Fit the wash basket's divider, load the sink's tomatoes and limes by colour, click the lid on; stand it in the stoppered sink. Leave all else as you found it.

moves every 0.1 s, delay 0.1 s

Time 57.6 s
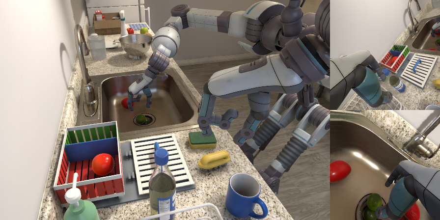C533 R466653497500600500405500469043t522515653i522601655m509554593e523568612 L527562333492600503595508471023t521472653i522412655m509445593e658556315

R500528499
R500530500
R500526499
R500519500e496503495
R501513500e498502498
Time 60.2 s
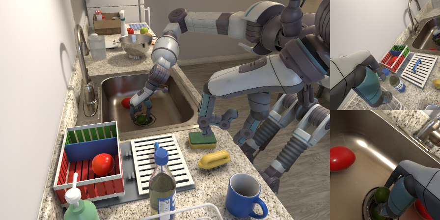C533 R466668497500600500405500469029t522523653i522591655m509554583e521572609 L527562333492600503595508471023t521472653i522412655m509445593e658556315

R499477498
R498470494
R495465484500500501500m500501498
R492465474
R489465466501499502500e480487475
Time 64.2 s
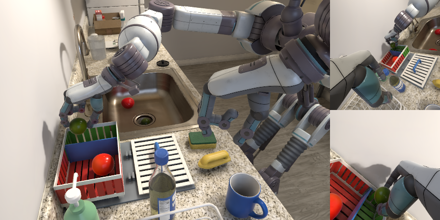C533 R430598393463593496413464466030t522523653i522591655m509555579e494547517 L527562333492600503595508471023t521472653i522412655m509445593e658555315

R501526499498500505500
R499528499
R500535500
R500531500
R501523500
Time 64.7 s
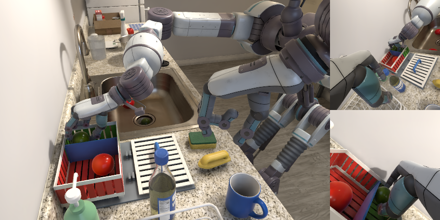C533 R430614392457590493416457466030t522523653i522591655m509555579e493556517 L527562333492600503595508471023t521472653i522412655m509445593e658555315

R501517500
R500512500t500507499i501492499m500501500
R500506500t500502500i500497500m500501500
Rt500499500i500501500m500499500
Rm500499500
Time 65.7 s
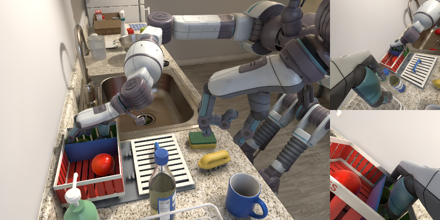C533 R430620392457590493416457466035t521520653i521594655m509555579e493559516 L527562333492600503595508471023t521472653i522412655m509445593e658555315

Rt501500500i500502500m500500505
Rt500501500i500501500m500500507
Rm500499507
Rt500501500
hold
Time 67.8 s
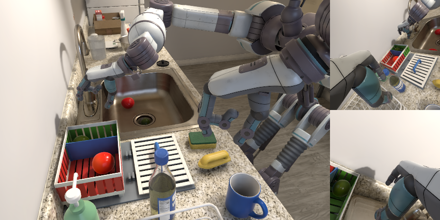C533 R435601434466594500406466505052t521509653i521607655m509554593e494549547 L527562333492600503595508471023t521472653i522412655m509445593e658556315

R504517550498515495500e504507529 Le500499500
R504521549498515495500e504511527
R503520548498515495500e505510527
R504527549499515495500e505514526
R503523548498515496500e507509528
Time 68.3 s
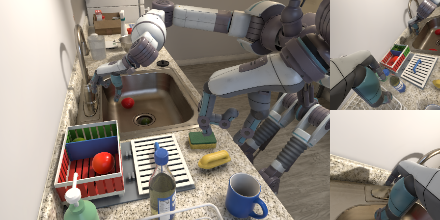C533 R437611461475597504409475532052t521509653i521607655m509554593e497554563 L527562333492600503595508471023t521472653i522412655m509445593e658555315

R503524548498514495500e508512529
R504523548498514495500e509512529
R504525548498514495500e509513526
R503523547498515496500e510510526
R504524547498515495500
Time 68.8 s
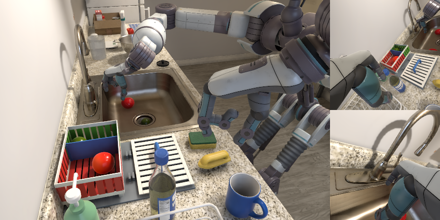C533 R440624486484599504419484556052t521509653i521607655m509554593e502560579 L527562333492600503595508471023t521472653i522412655m509445593e658555315

R504522548498514495500
R504523548498514495500
R503523548498514496500
R503524548498514496500
R504523548498514496500
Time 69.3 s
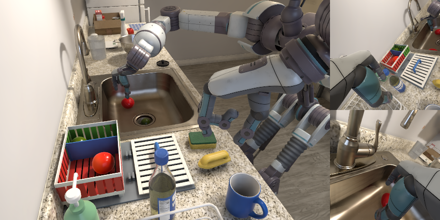C533 R442636512493600502436494576052t521509653i521607655m509554593e510566594 L527562333492600503595508471023t521472653i522412655m509445593e658555315

R504521544499513496500e513504520
R503518538499511496500
R502513526499508497500
R501508516499505499500
R500503507
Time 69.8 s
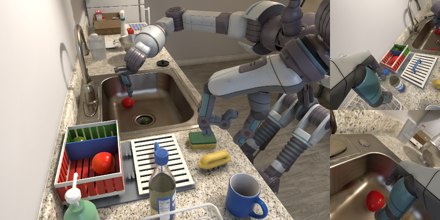C533 R445646531500600500452500588052t521509653i521607655m509554593e515568603 L527562333492600503595508471023t521472653i522412655m509445593e658555315

hold
hold
R500505499t500497500i500503500
R500512499
R499522499t500497500
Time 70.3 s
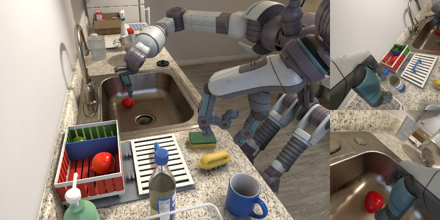C533 R445648532500600500453500588054t521507653i521609655m509554593e515569603 L527562333492600503595508471023t521472653i522412655m509445593e658555315

R499529500
R499531499
R499528499
R500521499500500500500
R501514500
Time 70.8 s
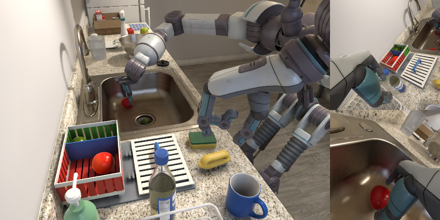C533 R444661532500600500453500588056t521506653i521610655m509554593e514574600 L527562333492600503595508471023t521472653i522412655m509445593e658555315

R500506500
R500502500500500500500
R500500500
Rt500501500i500501500
Rt500505500i500498500
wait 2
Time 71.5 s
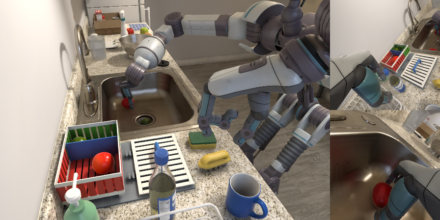C533 R444665532500600500453500588054t521508653i521610655m509554593e514575599 L527562333492600503595508471023t521472653i522412655m509445593e658555315

Rt500504500i500498500
Rt500504500
Ri500498500
Rt500504500
Rt500504500i500498500
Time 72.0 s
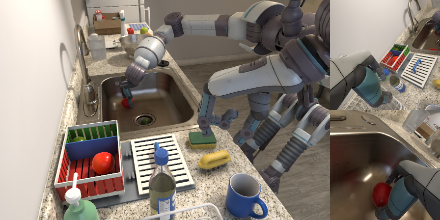C533 R444665532500600500453500588047t521513653i521607655m509554593e514575599 L527562333492600503595508471023t521472653i522412655m509445593e658555315

Ri500498500
Rt500503500
Rt500504500
Ri500498500
hold
Rt500504500
Ri500502500
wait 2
Rt500503500i500502500
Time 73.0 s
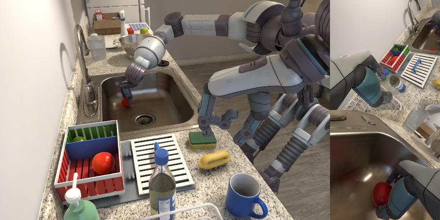C533 R444665532500600500453500588044t521517654i521609655m509554593e514575599 L527562333492600503595508471023t521472653i522412655m509445593e658555315

Rt500503500
Rt500504500i500502500
Ri500502500
Ri500502500
Rt500503500i500502500
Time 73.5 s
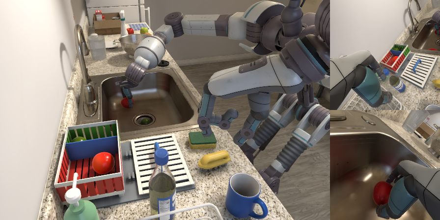C533 R444665532500600500453500588043t521520654i521611655m509554593e514575599 L527562333492600503595508471023t521472653i522412655m509445593e658555315

Ri500502500
Rt500503500i500502500
Ri500502500
Ri501502500
Rt500502500i501502500
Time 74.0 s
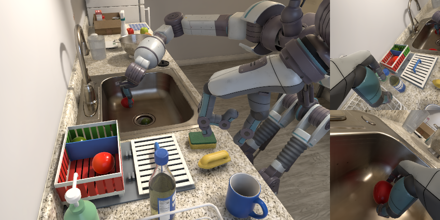C533 R444665532500600500453500588042t521522654i521615655m509554593e514575599 L527562333492600503595508471023t521472653i522412655m509445593e658555315

Ri500502500
hold
Rt500503500i500502500
hold
Ri500502500
hold
Rt500502500i500501500
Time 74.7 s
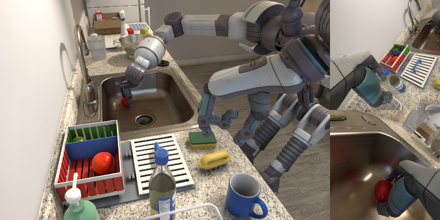C533 R444665532500600500453500588042t522525654i521619655m509554593e514575599 L527562333492600503595508471023t521472653i522412655m509445593e658555315

Ri500501500
hold
Rt500502500i500501500
Ri500501500
hold
Rt500502500i500501500
hold
Ri500501500
Rt500502500
hold
Rt499502499i500501500
Rt499502499
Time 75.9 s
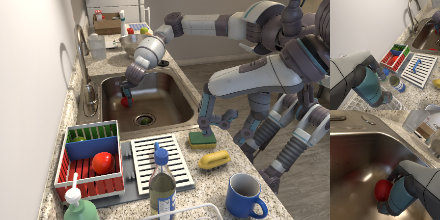C533 R444665532500600500453500588040t522528654i521623655m509554593e514575599 L527562333492600503595508471023t521472653i522412655m509445593e658555315

hold
Rt500501500
Ri500501500
hold
hold
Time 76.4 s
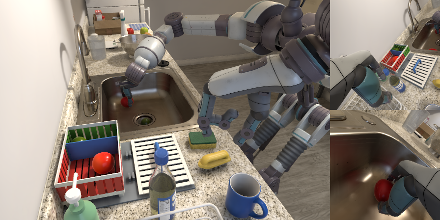C533 R444665532500600500453500588040t521529653i521623655m509554593e514575599 L527562333492600503595508471023t521472653i522412655m509445593e658555315

R500494500t500498500i500499501e500494501
R500486500t501501499i501495501m500500498
R499476497t500499500i500498500m500500501
R500471492500499500500i500497499m500500501
R500468480500498500500m500500501
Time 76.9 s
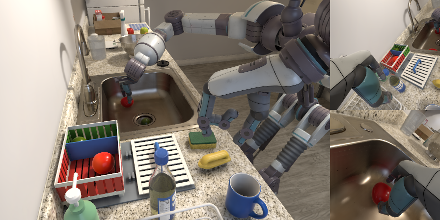C533 R444656530500600500452500588038t521528653i521619655m509554593e514572600 L527562333492600503595508471023t521472653i522412655m509445593e658555315

R500469468499496500500i500497499
R499471458499495500500t500501500i500495500
R499472453499494500500i500494500e483489473
R500473452499494500500t500496500i500493500
R500472452498495500500i500494500
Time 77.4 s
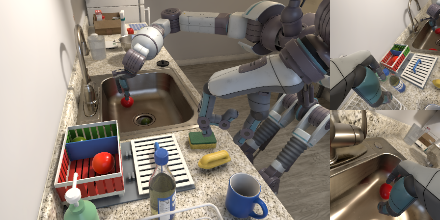C533 R444640509499600498444501583035t521528653i521611654m509554593e506567589 L527563333492600503595508471023t521472653i522412655m509445593e658555315

R500472452498495500500i500494500
R499472452498494501500t500497500i500494500
R500473453498494501500t500497500i500494500
R500472453498494500500i500494500
R499472452499494500500i500494500e488484464
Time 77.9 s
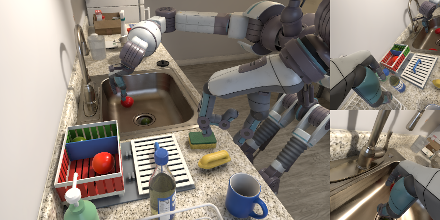C533 R443625483499600495436503577036t521522653i522602654m509554593e499562572 L527562333492600502595508471023t521472653i522412655m509445593e658555315

R499472452499494501500t501498500i500495500e490472463
R500472452498494501500i500495500e492473464
R500471452498495500500t500499500i500495500e493481463
R500473453498495500500t500499500i500496500e494487463
R500472453498494501500i500496500e496486465
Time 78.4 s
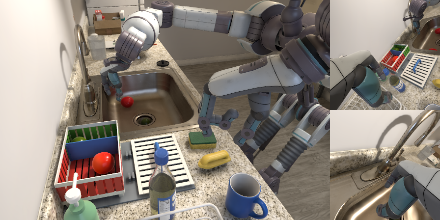C533 R443609457499600492428505570034t521520653i522595654m509554593e494551551 L528562333492600503595508471023t521472653i522412655m509445593e658555315

R500473453498494501500i500496500
R500473452498494501500i500496500
R500476451498494501500i501496500
R500478450498494501500i501496500
R500480449498494501500i501496500
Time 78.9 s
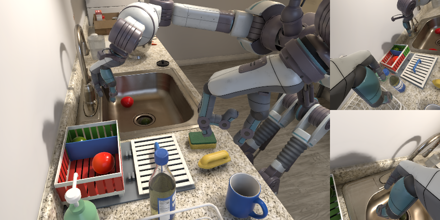C533 R443596431499599489421506561032t522520653i522589654m509554593e494544530 L527562333492600502595508471023t521472653i522412655m509445593e658555315

R500484448498494501500i500496500
R500487447498494501500i500497500
R500491446498494501500i500497500
R499494445498494501500i500496500
R500497445498494501500
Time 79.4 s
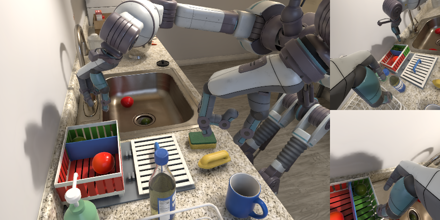C533 R442589402500599487415507552029t522520653i523584654m509554593e497542504 L527562333492600502595508471023t521472653i522412655m509445593e658555315

R500501445497494502500i500496500
R500504445497494502500i501496500
R500508446498494501500
R500510447498494501500i501496500
R500511450498495502500i500497500e523515455
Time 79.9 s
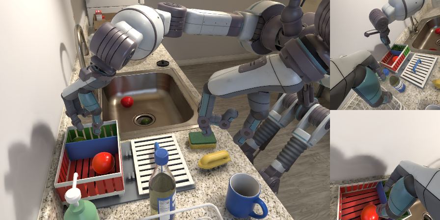C533 R442591372501599484409508541027t522520653i524579655m509554593e507544477 L527562333492600502595508471023t521472653i522412655m509445593e658555315

R500511457498495502500i500497500
R499510469i500496500
R498505482498498501500
R499503493i500496500
R499501499499500501500i501496500
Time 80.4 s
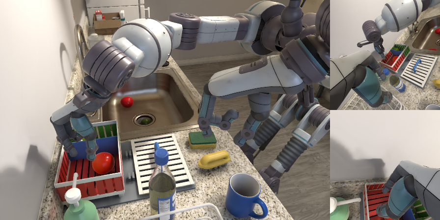C533 R442594357501598482407507536024t522520653i524573655m509554593e516549462 L528562333492600503595508471023t521472653i522412655m509445593e658555315

hold
Ri501496500
Ri500496500
hold
Ri500496500
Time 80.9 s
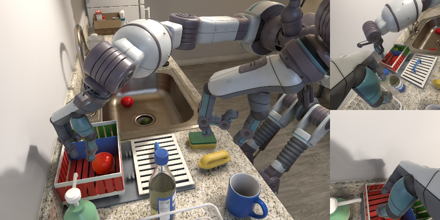C533 R442594357500598482407507536021t522520653i525568655m509554593e516549462 L527562333492600503595508471023t521472653i522412655m509445593e658555315

Rt500508499i500498499
Rt500512499i501495498m500500497
Rt500507500i500499500m499500500
Rt500505500m500500501
Rt500505501
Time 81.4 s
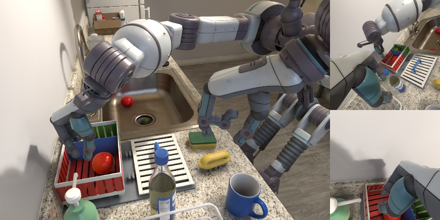C533 R442594357500598482407507536011t522529653i525565655m508554592e515549462 L527562333492600503595508471023t521472653i522412655m509445593e658555315

Rt500506500
Rt500507500
Rt500507500
Rt499506500
Rt499506500
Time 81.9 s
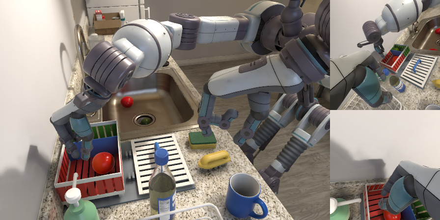C533 R442594357500598482407507536001t522538653i525565655m509554593e515549462 L527562333492600503595508471023t521472653i522412655m509445593e658555315

Rt500506500
R500500501t500504500i499505501
R500500505t500498500i499511500
R499500512500499500500t500493500i498514500
R499501525501498500500t500490500i498514499
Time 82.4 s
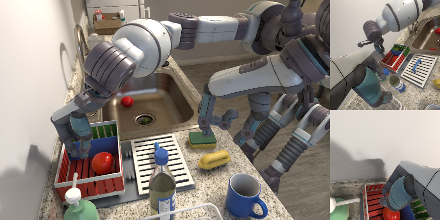C533 R442594359500598482407507536003t521541653i524574655m509554593e513549465 L528562333492600503595508471023t521472653i522412655m509445593e658555315

R499502537501497500500t500489500i498513500
R499502547501496500500t500489500i499512500
R499502553501496500500t500488500i499511500
R499503554502495500500t500488500i499511500
R500503554502495499500t500488500i499511500
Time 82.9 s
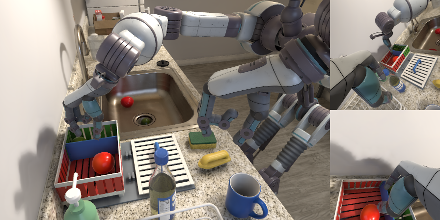C533 R442596384499599484405504529029t521524653i522592655m509554593e499547495 L527562333492600503595508471023t521472653i522412655m509445593e658555315

R500502554502496499500t500488500i499511500
R499502554502496499500t500488500i500511500
R499503554502495499500t500488500i500512500
R499505554502495499500t500489500i500512500
R499506554502496500500t500490500i500510500
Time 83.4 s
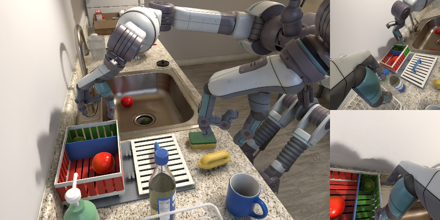C533 R442598413500599487402503521056t521506653i521610655m509554593e493547526 L527562333492600503595508471023t521472653i522412655m509445593e658555315

R499507554502496500500
R500509553502496499500
R500511553502496499500
R499512553502495500500
R499513553501496500500
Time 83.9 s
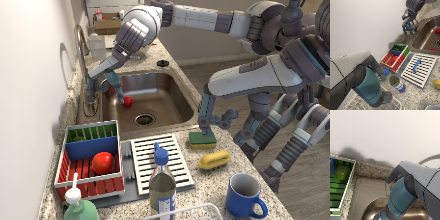C533 R442603439501599490401502515066t521499653i521616655m509554593e494550550 L527562333492600503595508471023t521472653i522412655m509445593e658555315

R499515552501496500500
R499517551502496500500
R500519550502496500500
R500520549502496500500
R500521549502495500500
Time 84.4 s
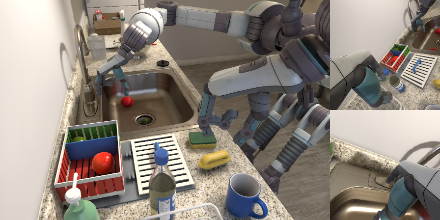C533 R442613469500600493400501506066t521499653i521616655m509554593e503556582 L527562333492600503595508471023t521472653i522412655m509445593e658555315

R500522550502495499500
R499524549501496500500e523506541
R499524548501496500500
R500523548502496500500
R500524548502496500500
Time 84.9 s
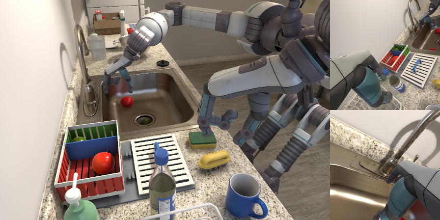C533 R442626496501600496400501498066t521499653i521616655m509554593e516561603 L527562333492600503595508471023t521472653i522412655m509445593e658556315

R500525548501496500500
R500525548501496500500
R500525549502496500500
R500525548502496501500e528504527
R500523544501496501500e526502523
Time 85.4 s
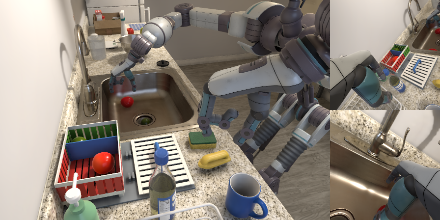C533 R442639522500600499401500490066t521499653i521616655m509554593e531566620 L527562333492600503595508471023t521472653i522412655m509445593e658556315

R500519539501497500500
R501515529501498500500
R500509518
R499504508500499500500
hold
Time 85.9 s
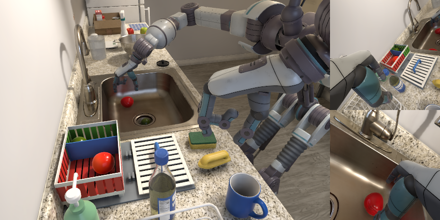C533 R442646535500600500401500486066t521499653i521616655m509554593e539566627 L527562333492600503595508471023t521472653i522412655m509445593e659555315

hold
hold
R501506500t500503500i500498500
R501514500t500502500i500499500
R501525501t500505501i500495501m500500497
R500531501t500501500i500499500m499500500
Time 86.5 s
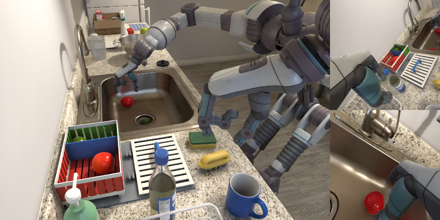C533 R443650535500600500401500486063t521501653i521615655m509554593e538568626 L528562333492600503595508471023t521472653i522412655m509445593e659555315

R501533500t500501500m499500500
R501529500t500504500i500497500m500500499
R501522501t500499500i500502500m500500501
R501514500t501500500i500501500m501500500e496500497
R500507500t500503500i500497500m500500499
